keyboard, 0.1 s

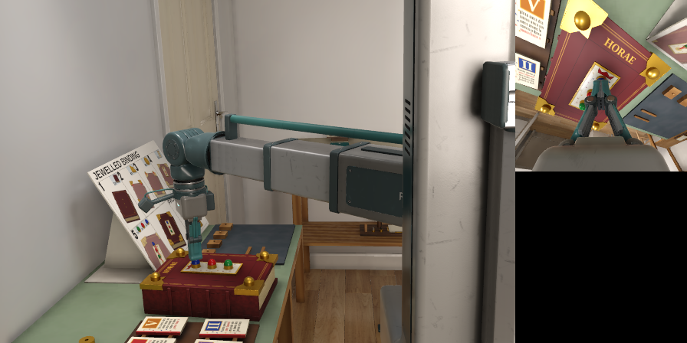R -154 411 1070, 0 100 0, -37 0 93, 0. Camera 510, -1 22 98, 100 5 0

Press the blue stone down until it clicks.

> d3 r18
